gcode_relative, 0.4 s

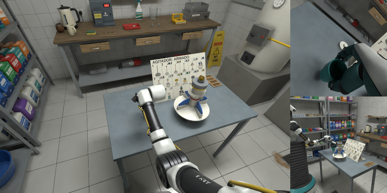R 620 -214 106, 0 0 -100, 100 0 0, 50, tips 15 12 125, 24 78 126, 6 77 125, -10 41 57, -22 41 52. Base. Head -18 42. Camera 89 -28 733, 68 -23 -70, -31 -95 1

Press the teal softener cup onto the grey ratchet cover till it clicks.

G91 G1 X12.1 Y-69.0 Z74.8 A0.0 B0.0 C0.0 S35.1
M100 (thumb) 0.0 -2.2 0.0
M100 (index) 0.2 0.9 0.0
M100 (middle) -0.1 0.9 -0.1
M100 (ring) -0.9 1.0 -1.0
